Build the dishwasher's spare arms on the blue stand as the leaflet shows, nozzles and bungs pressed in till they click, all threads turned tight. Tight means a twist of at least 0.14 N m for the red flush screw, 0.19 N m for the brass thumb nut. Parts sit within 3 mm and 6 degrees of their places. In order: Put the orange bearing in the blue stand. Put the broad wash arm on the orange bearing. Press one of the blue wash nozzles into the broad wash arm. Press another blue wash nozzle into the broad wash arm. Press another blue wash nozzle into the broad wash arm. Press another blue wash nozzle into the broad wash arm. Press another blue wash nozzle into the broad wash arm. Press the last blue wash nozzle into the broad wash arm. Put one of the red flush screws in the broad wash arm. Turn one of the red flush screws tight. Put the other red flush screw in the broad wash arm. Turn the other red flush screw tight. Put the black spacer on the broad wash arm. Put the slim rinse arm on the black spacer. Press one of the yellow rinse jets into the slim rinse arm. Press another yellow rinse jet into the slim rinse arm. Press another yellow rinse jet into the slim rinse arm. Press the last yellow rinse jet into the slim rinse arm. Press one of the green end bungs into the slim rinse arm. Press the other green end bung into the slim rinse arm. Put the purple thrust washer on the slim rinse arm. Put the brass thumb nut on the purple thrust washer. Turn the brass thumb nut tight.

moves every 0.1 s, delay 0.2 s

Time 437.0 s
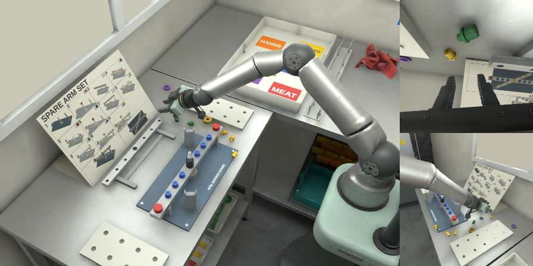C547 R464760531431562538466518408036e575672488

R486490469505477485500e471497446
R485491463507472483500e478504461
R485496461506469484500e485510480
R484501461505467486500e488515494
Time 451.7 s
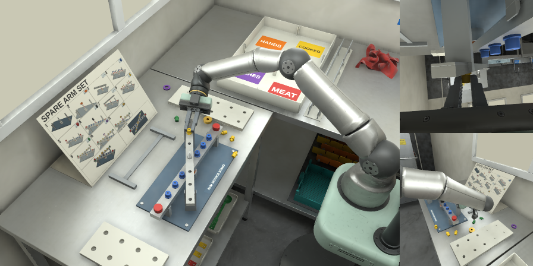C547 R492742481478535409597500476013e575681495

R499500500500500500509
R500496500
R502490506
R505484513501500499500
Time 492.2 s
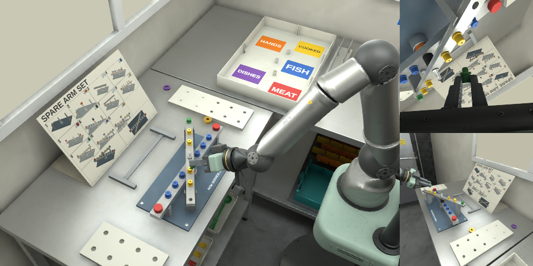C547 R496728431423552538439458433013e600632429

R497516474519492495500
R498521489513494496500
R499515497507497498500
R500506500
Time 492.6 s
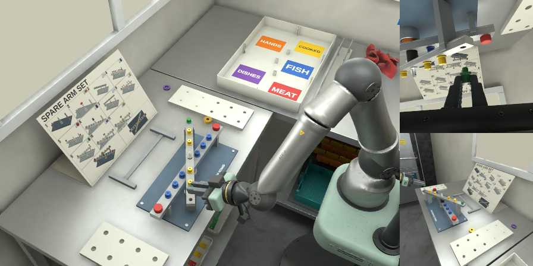C547 R494733414421544543449493414013e589638420

hold
hold
R499505501497500494500
R499510501494500488500
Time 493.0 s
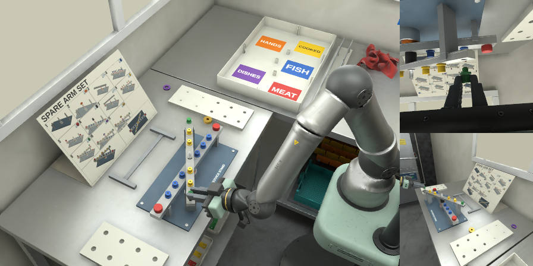C547 R494737413421542544452500413013e585640419

R499510500495499491500
R500509499497499496500
R500507500499500499500
R500505501
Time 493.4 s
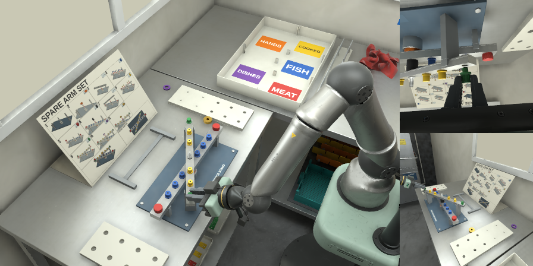C547 R494740413426553541452500412013e586639421

R499504506500501500500
R499504511501503500500
R499504510
R499504509501502499500
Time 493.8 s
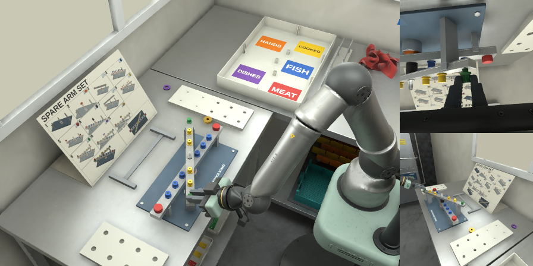C547 R494741414426553541452499412013e585640421

hold
hold
R499504510
hold
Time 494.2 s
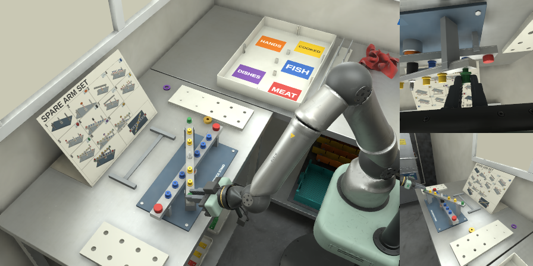C547 R494741414426553541451499413013e585640421

R499506510
R499508510501502498500
R499509510
hold
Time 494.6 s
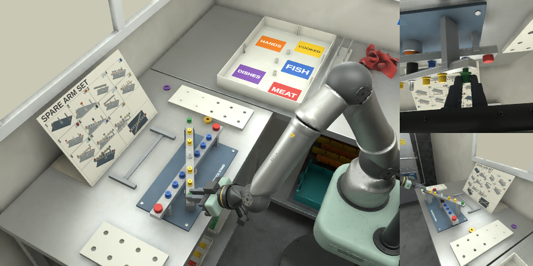C547 R494741414426553540451498413013e585640421

hold
R499516510501502497500
R499522510
R499518510501502497500
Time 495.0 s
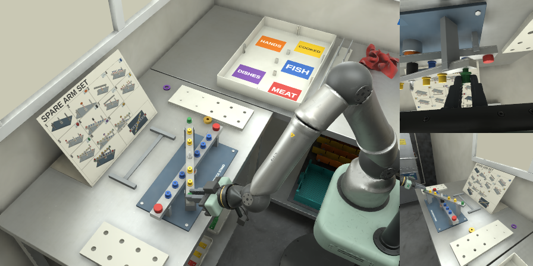C547 R494741414426554540452498413013e585640421

hold
hold
R500509505500501497500
R501502500501500498510
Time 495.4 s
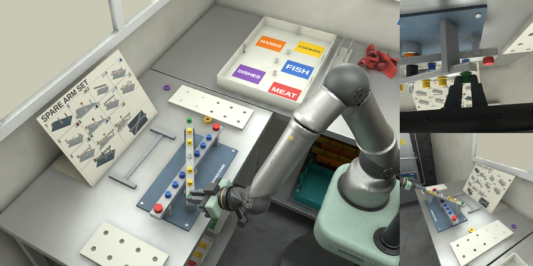C547 R494743414425553540452498412013e584641421

R501500499
hold
R500499500500500500500
R501498500
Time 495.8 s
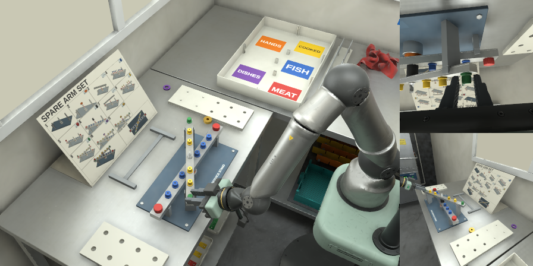C547 R494743414426553541452500412023e584641421

R505490498499501500500
R509481497497502501500
R508479506494505503500
R503482519490508504519
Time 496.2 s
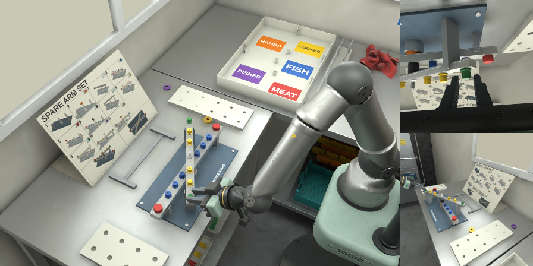C547 R495739413426553541451499413023e586639421

R497487534485512506500
R494491546481516509500
R491493553478518510500
R490493554478518511500
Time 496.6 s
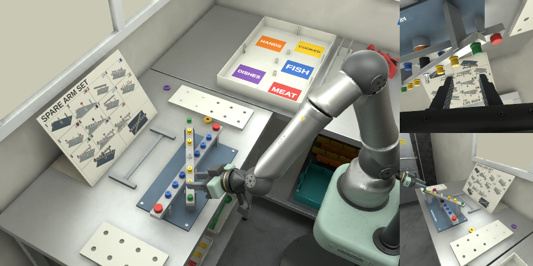C547 R496732424428555542440479423042e594635425

R490494555478519511500
R490495555478519511500
R491495555478519511500
R491496555479520511500
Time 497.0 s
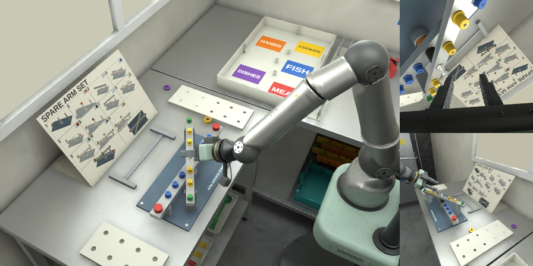C547 R491729451431558543428443461042e597633434

R490499555479520511500
R490501555479520511500
R490503555479521511500
R490505555480521511500
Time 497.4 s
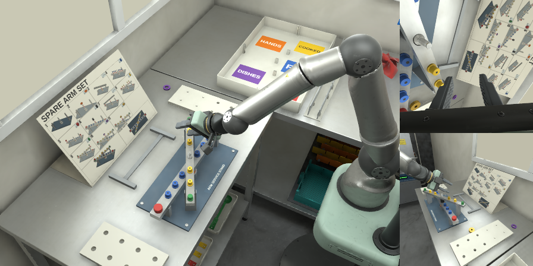C547 R487728473434561544432426499042e596634440

R490509555480521512500
R491511554480521512500
R491514553481521512500
R490516552481521512500
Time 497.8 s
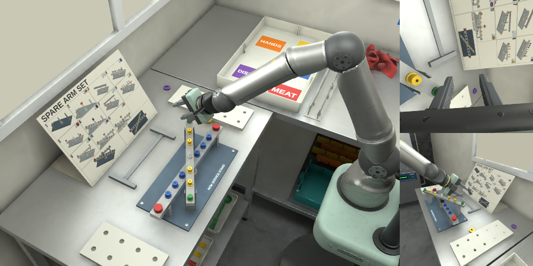C547 R483732497437563545453423543042e590638450

R491519551481521512500
R491521551481521512500
R491523550482522512500
R491524550482522512500
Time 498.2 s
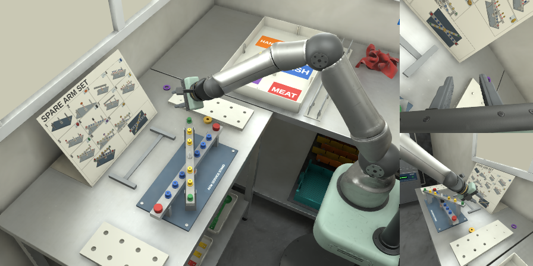C547 R479739520440566546486435575042e582647462

R491524549482522512500
R491525550483523513500
R490525548483523513500
R490524547483522512500
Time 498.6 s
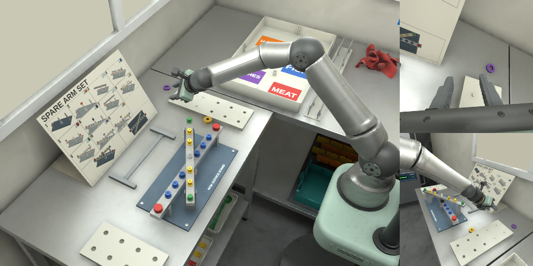C547 R475750543444568547525460588042e577661479

R493523548485521512500
R492522543487520511500
R492517534490515508500
R495513526493510506500
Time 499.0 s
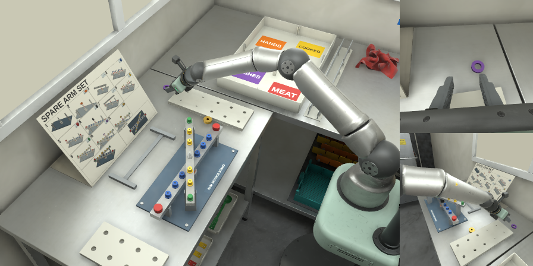C547 R471761564448570548559489580042e574680494

R497506513
R499502504500501501500
hold
hold
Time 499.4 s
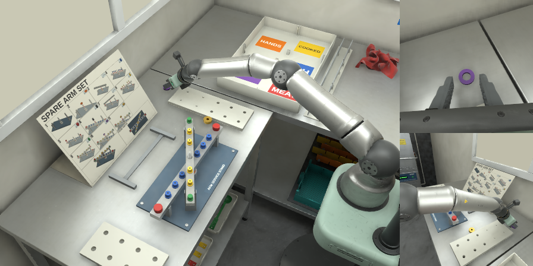C547 R469766573449571549569500572042e572695499

R494508504
R489515509
R489517509
R492510507
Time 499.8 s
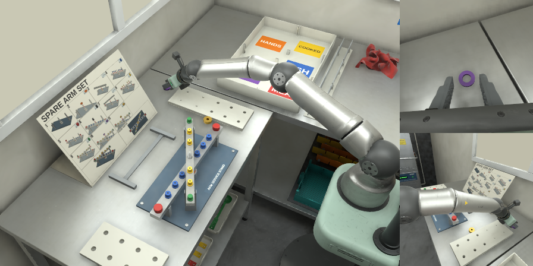C547 R468768574449571549569500572042e571698499

R495505504
hold
hold
hold
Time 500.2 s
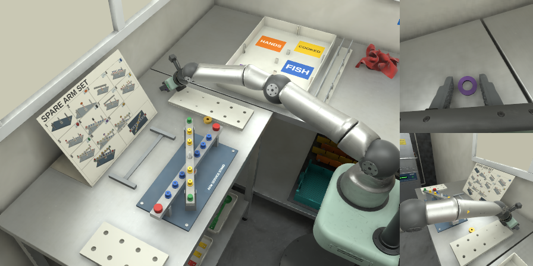C547 R465772577449571549569500572042e568710499

R500500500500500500460
R501500500500500500460
R500500500500500500461
hold
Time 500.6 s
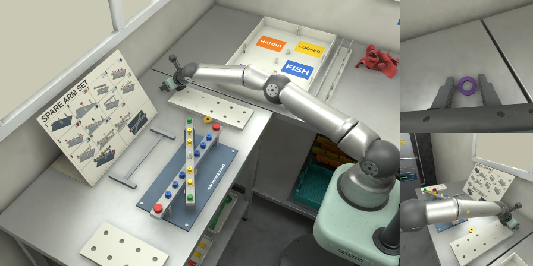C547 R465772577449571549569500572030e568710499

R501499498
R506491493
R511483485
R514474473
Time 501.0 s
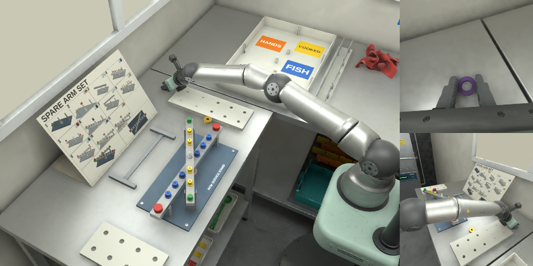C547 R465771576449571549569500572029e568709499

R515471462e512436483
R514469453e510438474
R513470449e507442465
R511470446
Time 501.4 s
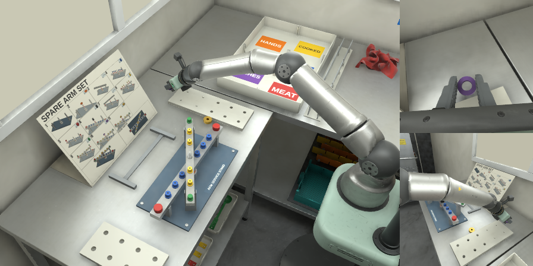C547 R471760563448570549569500572029e573685495

R511471445
R510473443
R509475442
R509479441
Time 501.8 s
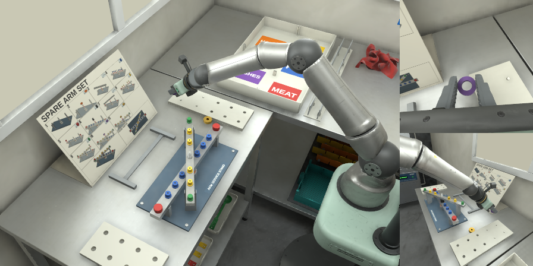C547 R477747540448570549569500572029e576661477

R510483440
R510487439e512478461
R510490438
R510492438
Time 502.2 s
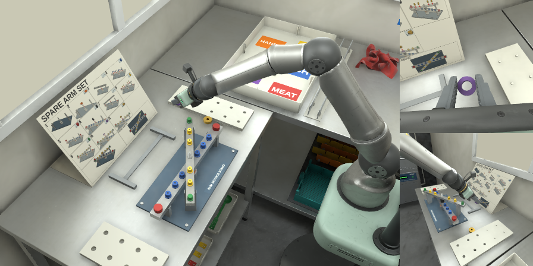C547 R482738514449570549569500572029e580647457

R510495437
R510498438
R511499439
R510501441
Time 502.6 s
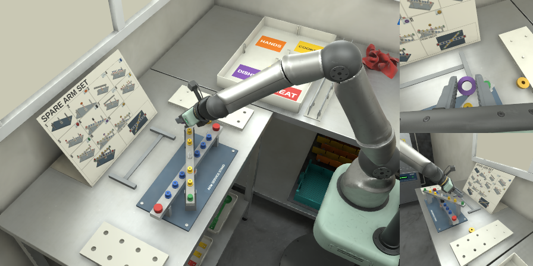C547 R486735486449570549569500572029e586639442

R510502446
R508502457
R505502469
R502502484
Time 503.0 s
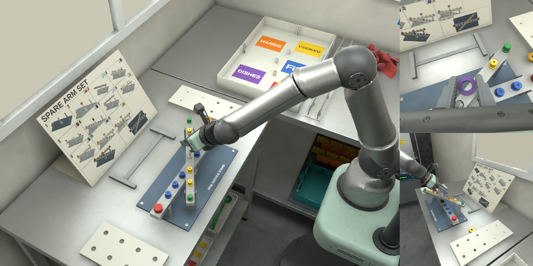C547 R491735462449570549569500572029e591636432

hold
hold
hold
R500511500
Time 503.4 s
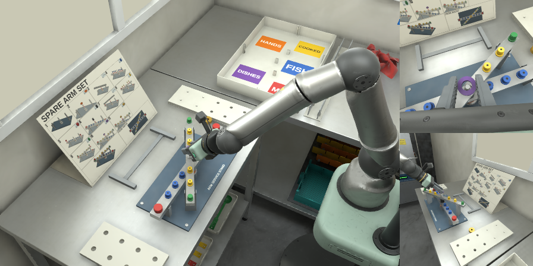C547 R492735456449571549569500572029e591636429

R500521500
R499521500
R500514500
R501507500
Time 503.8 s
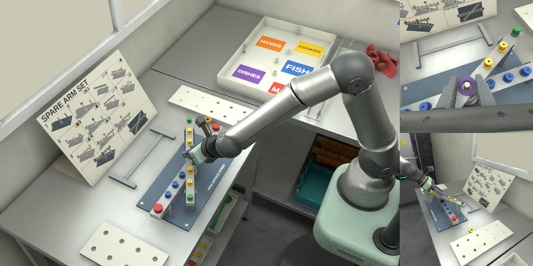C547 R492741456449571549569500572029e589637428

R500502500
hold
hold
R500500500500500500511
